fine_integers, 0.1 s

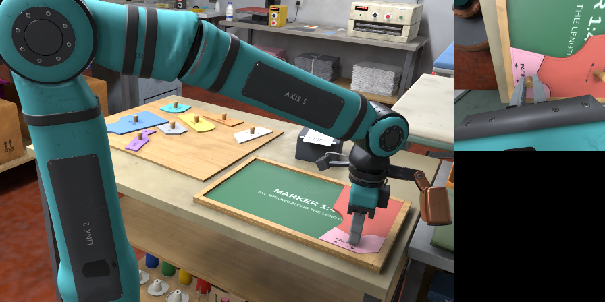R 328 -365 837, 0 0 -100, 100 3 0, 14. Camera -429 -352 1322, 86 30 -41, 35 -94 5
32795,-36465,83654,-21893,-22476,20,1436

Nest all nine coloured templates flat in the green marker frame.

32687,-36499,83352,-21887,-22489,50,34
